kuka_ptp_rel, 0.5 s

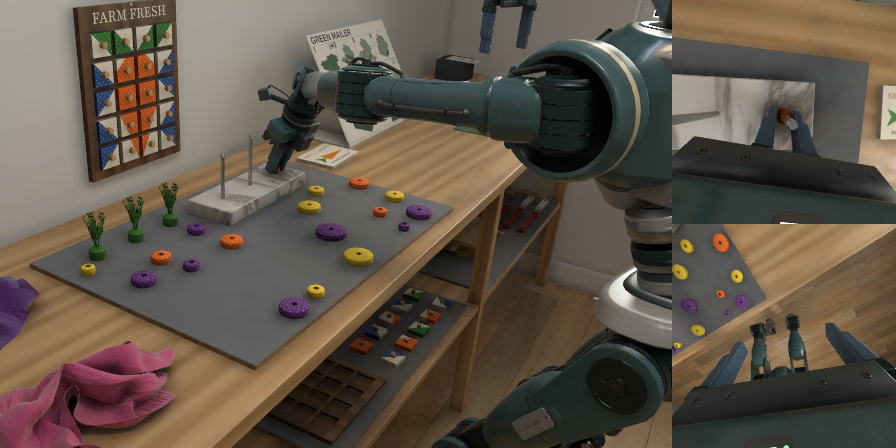R joints 129 36 -100 102 -57 97 -114, 395 -130 1143, 0 0 -100, 0 -100 0, 110. L joints 84 14 -99 43 -104 59 45, 706 178 856, 42 7 -91, 16 -99 0, 21. Torso joints 368. Base. Camera -383 1031 1366, 66 -63 -42, -67 -74 6

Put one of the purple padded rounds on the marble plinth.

R: PTP_REL {A1 0.05, A2 0.04, A3 0.03, A4 0.10, A5 0.03, A6 0.00, A7 0.07}
L: PTP_REL {A1 0.76, A2 1.33, A3 -0.36, A4 3.23, A5 -0.64, A6 0.55, A7 1.97}
L: GRIP(33.5)
